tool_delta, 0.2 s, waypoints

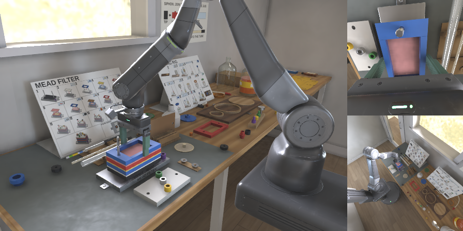R -122 433 814, 0 100 -1, -78 0 62, 95. Base. Camera 522, 1 36 93, 100 -3 0

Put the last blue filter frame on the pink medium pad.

R500500499500500501511 B500500500
